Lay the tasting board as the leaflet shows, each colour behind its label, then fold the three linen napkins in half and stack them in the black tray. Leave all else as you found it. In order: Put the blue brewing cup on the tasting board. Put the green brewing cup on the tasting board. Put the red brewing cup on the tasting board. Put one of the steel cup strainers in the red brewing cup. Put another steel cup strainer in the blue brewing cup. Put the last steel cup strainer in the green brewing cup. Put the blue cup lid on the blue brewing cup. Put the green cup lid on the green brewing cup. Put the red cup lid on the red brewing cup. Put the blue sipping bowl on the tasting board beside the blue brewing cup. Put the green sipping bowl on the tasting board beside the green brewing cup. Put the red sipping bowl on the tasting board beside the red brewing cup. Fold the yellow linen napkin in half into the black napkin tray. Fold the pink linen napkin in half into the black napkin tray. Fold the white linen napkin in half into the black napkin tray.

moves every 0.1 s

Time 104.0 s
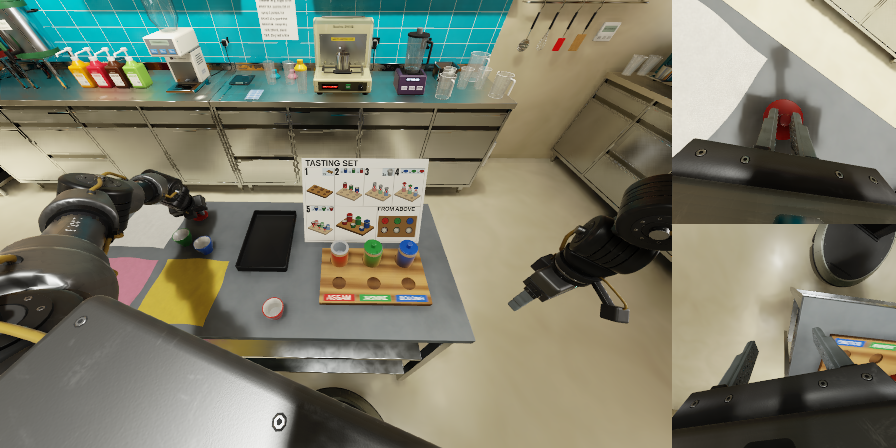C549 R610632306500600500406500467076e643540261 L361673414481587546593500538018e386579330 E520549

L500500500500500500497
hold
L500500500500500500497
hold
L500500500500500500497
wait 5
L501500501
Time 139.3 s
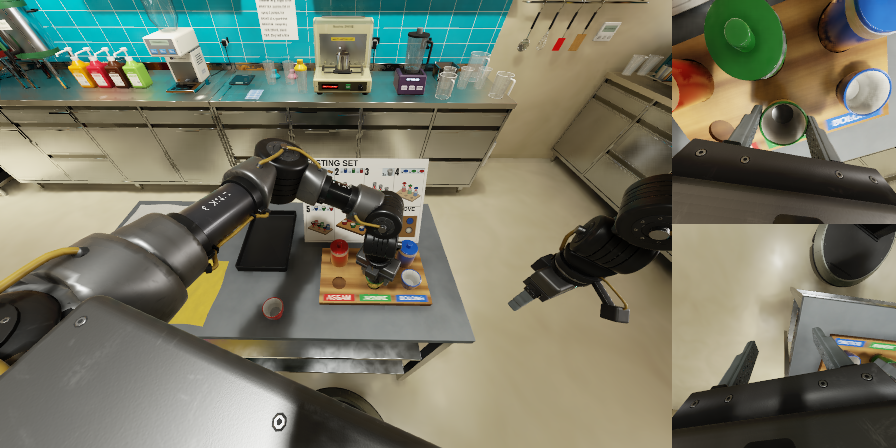C549 R610632306500600500406500467076e643539261 L530665339508599512585500447059e471571345 E520549

L500506500
L500505500
L500504500
L500503499
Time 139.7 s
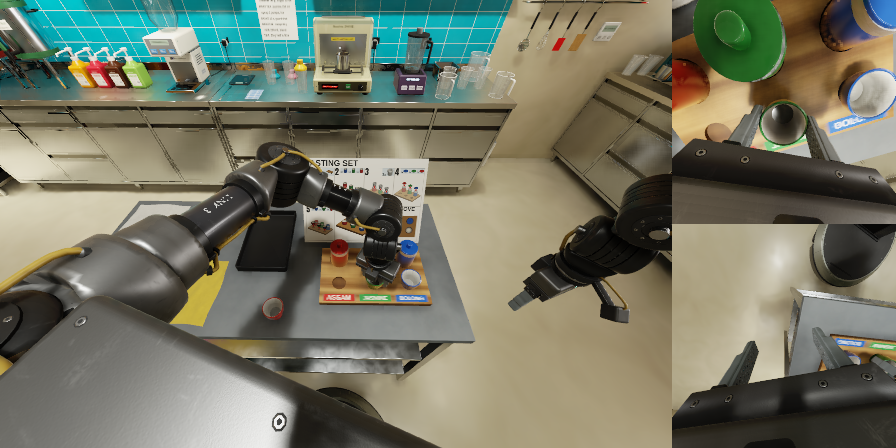C549 R610632306500600500406500467076e643539261 L530667339508599513585500447059e472573345 E520549

hold
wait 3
L500500500500500500519
hold
hold
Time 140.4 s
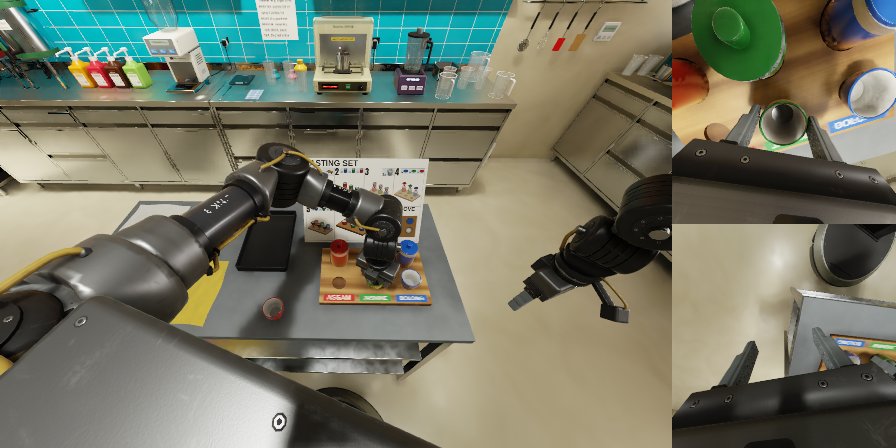C549 R610632306500600500406500467076e643540261 L530667339508599513585500447063e472573345 E520549

hold
hold
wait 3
L499493500
L499486500
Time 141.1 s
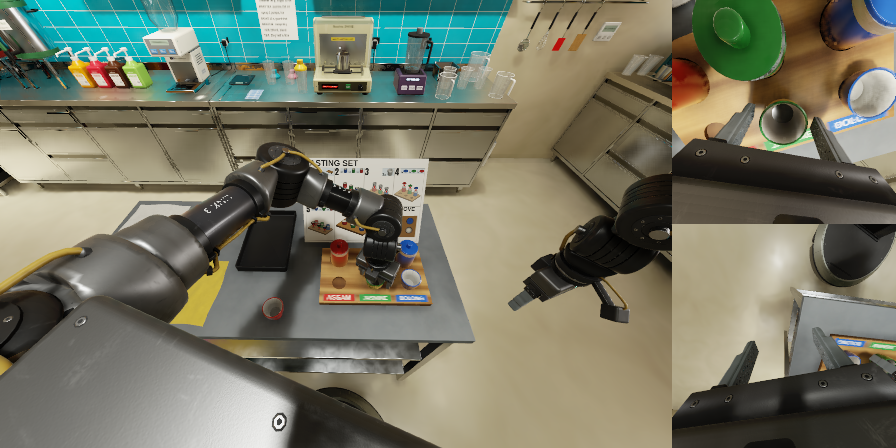C549 R610632306500600500406500467076e643540261 L530666339508599513585500447078e471572345 E520549

L498481500
L495480498500501500500
L484485495499502501500
L472491492498503501500e479489508
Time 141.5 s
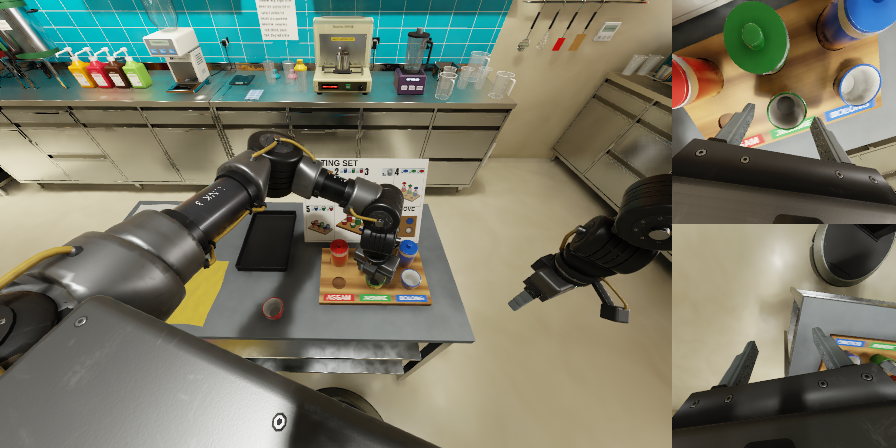C549 R610632306500600500406500467076e643540261 L528659338508599512584500446078e468567347 E520549

L461497489498504502500e471494509
L455500487498505502500e466499508
L453501486498506502500
L453501486498506502500
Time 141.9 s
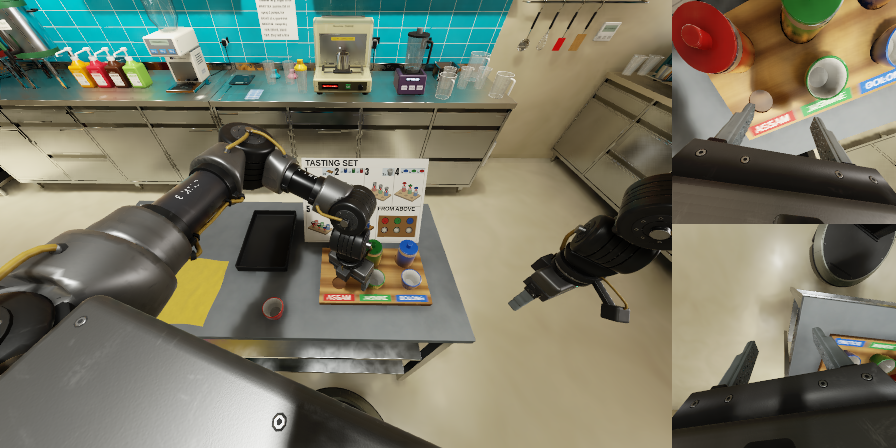C549 R610632306500600500406500467076e643539261 L511657333507599509580500441078e454566350 E520549

L454502486498505502500
L454502486497505502500
L453502485497505502500
L453501486498505502500e464499498
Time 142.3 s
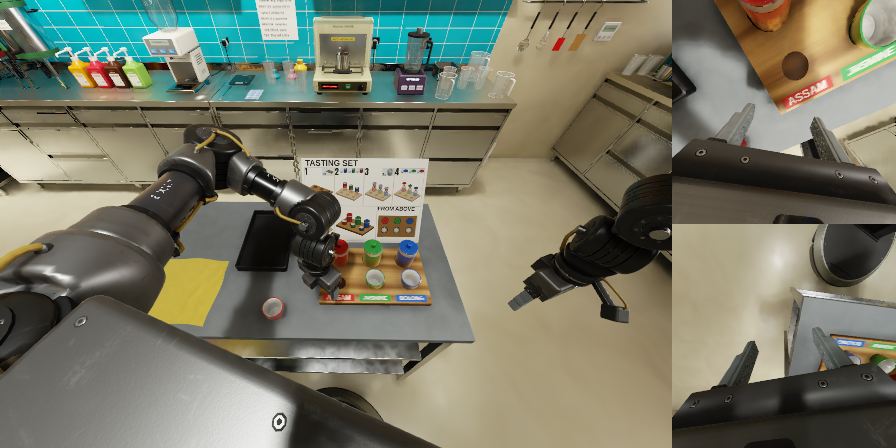C549 R610632306500600500406500467076e643539261 L491658327505600506575500434078e437567351 E520549

L453501486498505502500e462498497
L455501486498505502500
L458501486498505502500
L462501489498505502503
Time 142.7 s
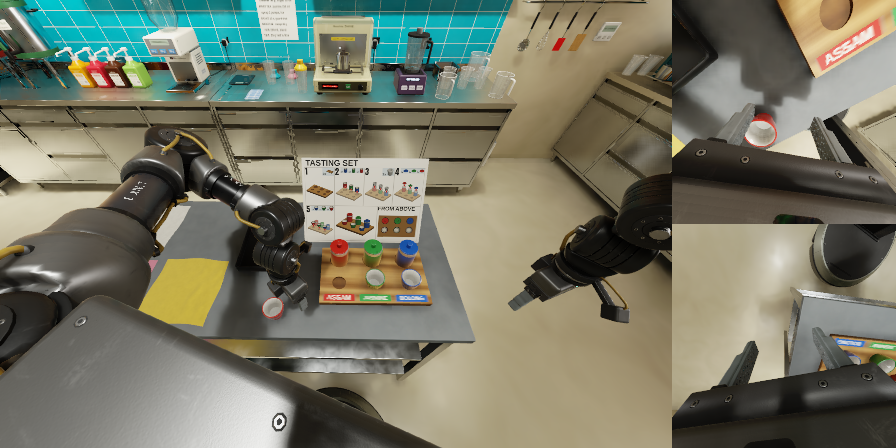C549 R610632306500600500406500467076e643539261 L468659320502600502569500428078e420567349 E520549

L468501491498504502500
L474501492498503501500
L482501494499502501500
L488501496
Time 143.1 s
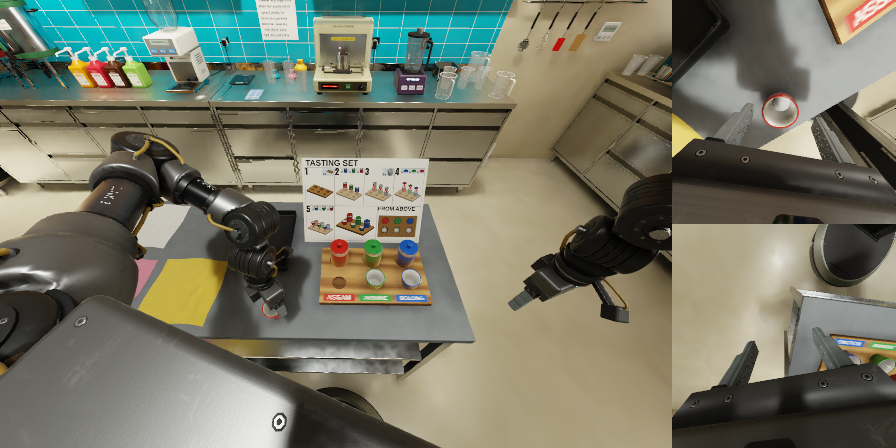C549 R610632306500600500406500467076e643539261 L457659317501600500566500425081e408568345 E520549

L494502498
L498503500
hold
hold
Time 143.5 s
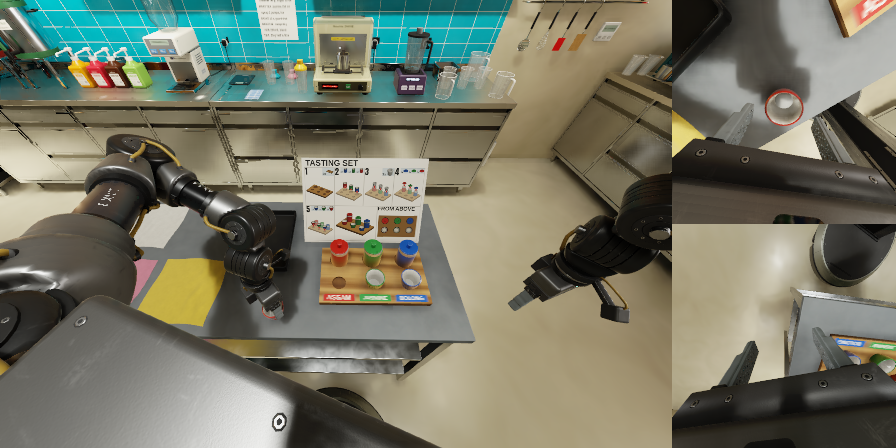C549 R610632306500600500406500467076e643539261 L455660316500600500565500424081e406568344 E520549

hold
L501506500501500498497
L502512500503500497500
L501517500504500495500
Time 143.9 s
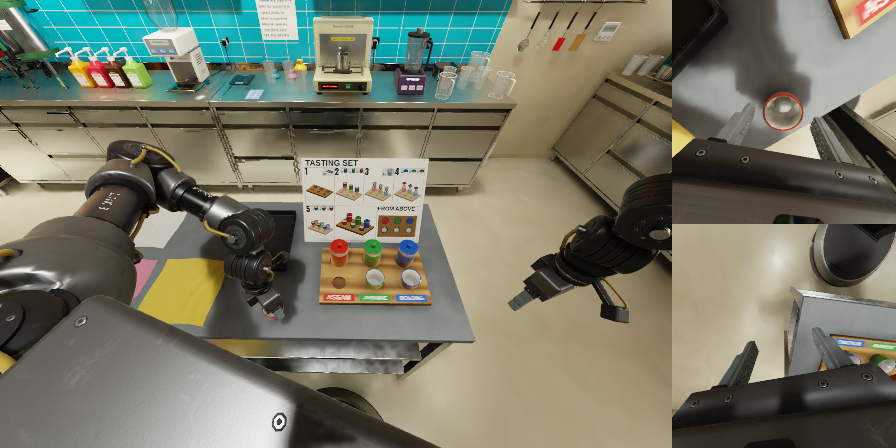C549 R610632306500600500406500467076e643539261 L455664316503600503565500424078e405571343 E520549

L501518501504500494500
L500515501504500496500
L500511500503500497500
L500506500
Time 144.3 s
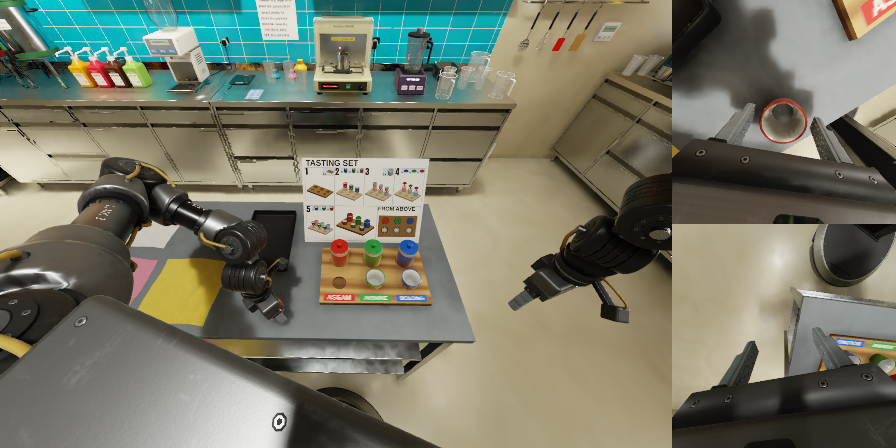C549 R610632306500600500406500467076e644539261 L455670317509599507565500424078e399577339 E520549

hold
hold
hold
L500500500500500500497
hold
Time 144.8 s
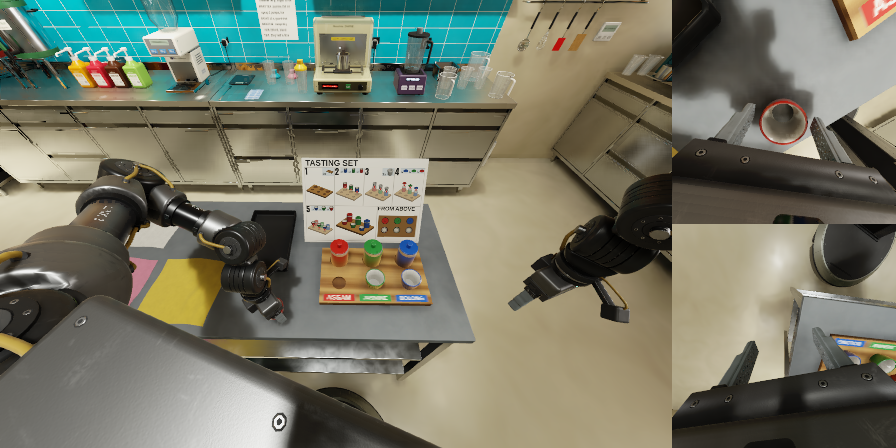C549 R610632306500600500406500467076e643539261 L455670317509599507565500424078e398578339 E520549

hold
L500500500500500500497
hold
L500500499500500500497
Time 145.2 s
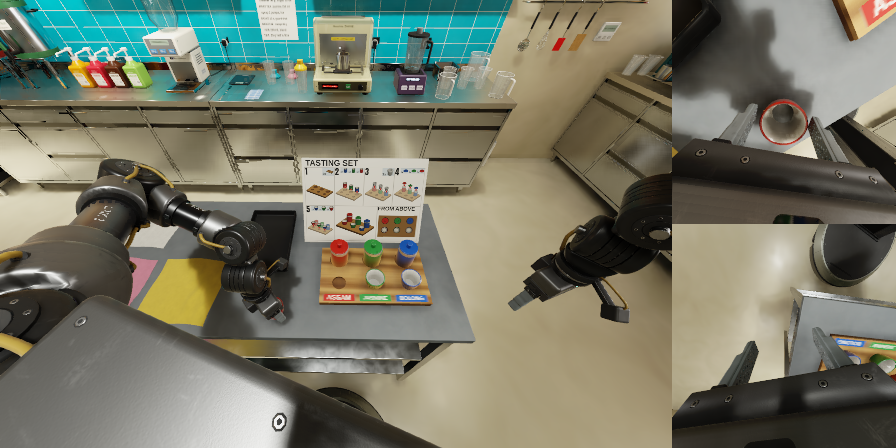C549 R610632306500600500406500467076e643539261 L455670317509599507565500424072e398578339 E520549

hold
L500500500500500500497
hold
L500499500500500500497
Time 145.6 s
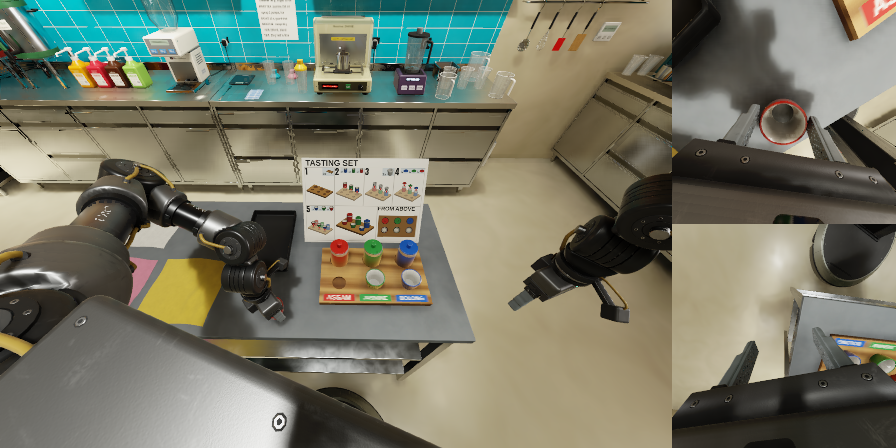C549 R610632306500600500406500467076e643539261 L455670317509599507565500424066e398578339 E520549

hold
L500500500500500500497
hold
L500500500500500500497
hold
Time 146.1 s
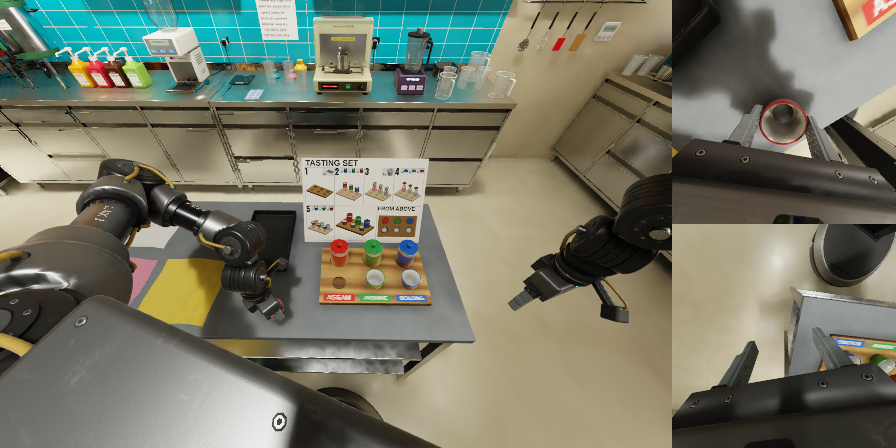C549 R610632306500600500406500467076e643539261 L455670317509599507565500424059e398578339 E520549

L500500500500500500497
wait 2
L500494500e501493503
L500487500e503488505
L502482500e506486507
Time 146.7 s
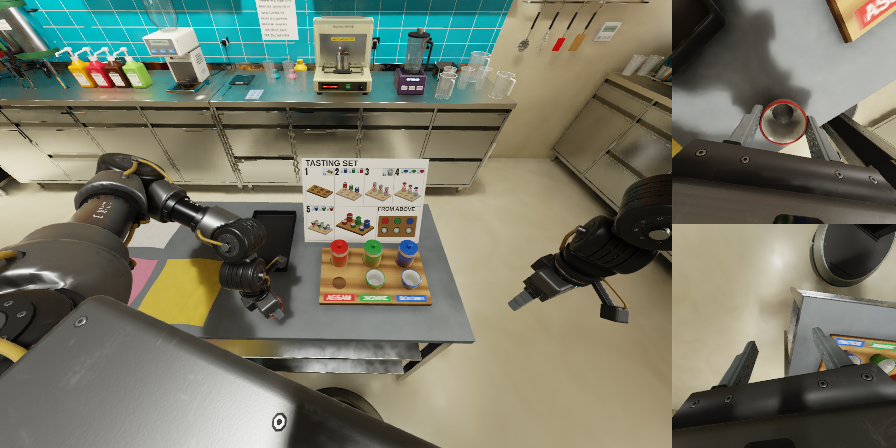C549 R610632306500600500406500467076e643539261 L456666317509599507565500424059e399575340 E520549

L505480502
L515484507500498500500
L525491512500496500500
L535496516500496500500
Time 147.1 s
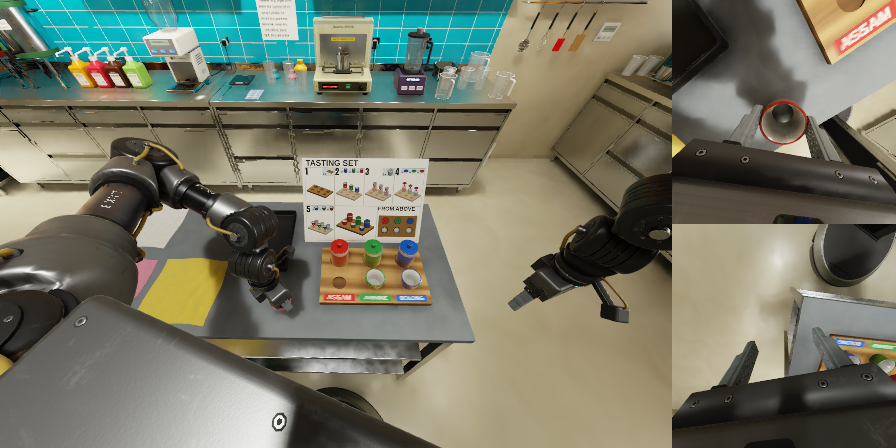C549 R610632306500600500406500467076e644539261 L462661320509599508567500426059e407570344 E520549

L541498518500496500500
L542499519500495501500
L542499519500495500500
L542499519500495500500
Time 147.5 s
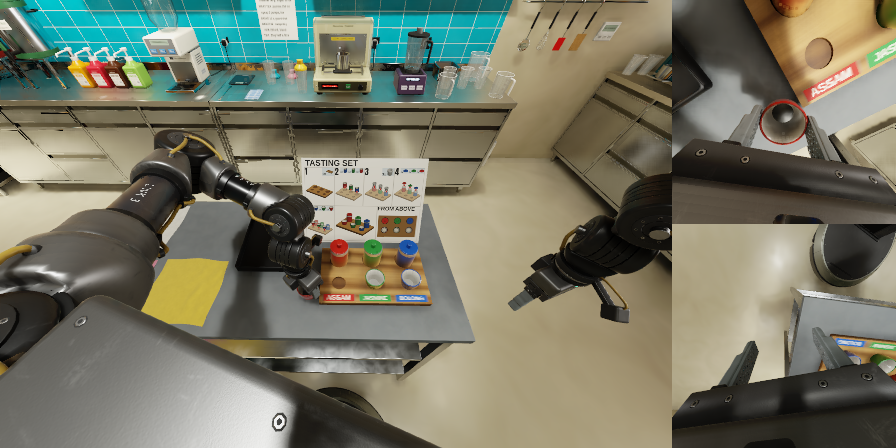C549 R610632306500600500406500467076e643539261 L480660328508599508572500431059e425569349 E520549

L541499519500495500500e539495505
L538499517501495500500
L534499515501496500500
L529499513500497499500
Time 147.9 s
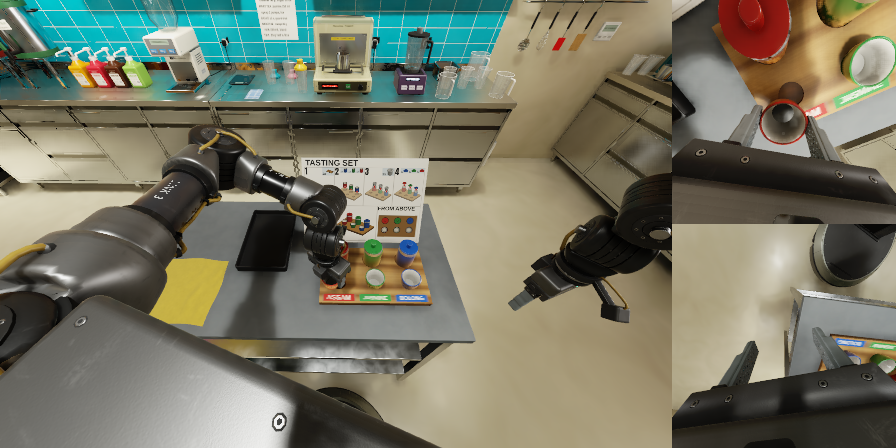C549 R610632306500600500406500467076e643539261 L497660336507599509577500437059e441567351 E520549

L520501510500497499500
L511504506
L504506504
L501505502
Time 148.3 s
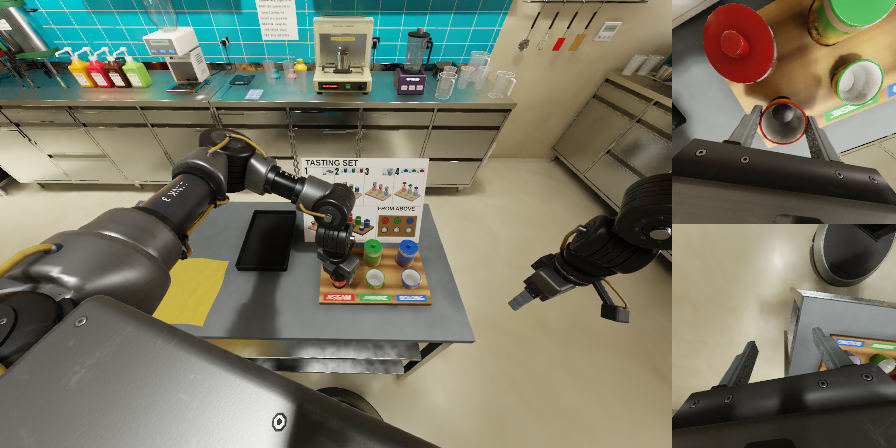C549 R610632306500600500406500467076e643539261 L503662339507599509579500439059e445569351 E520549

L500503500
L500502500
hold
hold
L499500500
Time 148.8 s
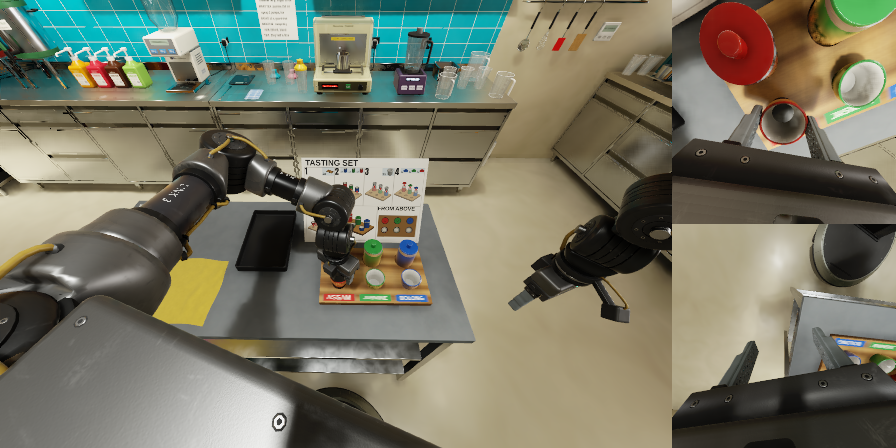C549 R610632306500600500406500467076e643539261 L503662339508599509579500439059e445569351 E520549

hold
hold
L500502500
L500504500
